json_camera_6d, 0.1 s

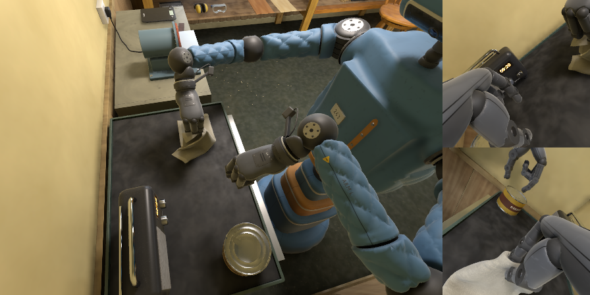R -76 -50 691, 1 68 73, 24 71 -66, 0, tips 16 29 124, 23 46 123, 6 45 64, -14 43 56. L 57 75 554, -12 54 83, 97 -13 22, 28, tips 17 -16 123, 26 -77 125, 6 -44 75, -13 -41 67. Camera 670, 4 -54 -84
{"right": {"position": [-0.076, -0.050, 0.691], "rotation": [0.972, -0.177, 0.156, 0.236, 0.713, -0.660], "gripper": 0.000, "thumb": [0.016, 0.029, 0.124], "index": [0.023, 0.046, 0.123], "middle": [0.006, 0.045, 0.064], "ring": [-0.014, 0.043, 0.056]}, "left": {"position": [0.057, 0.075, 0.554], "rotation": [-0.230, -0.830, 0.509, 0.966, -0.133, 0.221], "gripper": 0.028, "thumb": [0.017, -0.016, 0.123], "index": [0.026, -0.077, 0.125], "middle": [0.006, -0.044, 0.075], "ring": [-0.013, -0.041, 0.067]}}

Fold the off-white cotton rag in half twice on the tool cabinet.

{"right": {"position": [-0.074, -0.039, 0.686], "rotation": [0.972, -0.176, 0.158, 0.237, 0.736, -0.634], "gripper": 0.000, "thumb": [0.018, 0.045, 0.120], "index": [0.022, 0.034, 0.118], "middle": [0.006, 0.045, 0.064], "ring": [-0.013, 0.042, 0.057]}, "left": {"position": [0.058, 0.075, 0.554], "rotation": [-0.230, -0.830, 0.508, 0.966, -0.133, 0.221], "gripper": 0.028, "thumb": [0.017, -0.016, 0.123], "index": [0.026, -0.077, 0.125], "middle": [0.006, -0.044, 0.075], "ring": [-0.013, -0.041, 0.067]}}
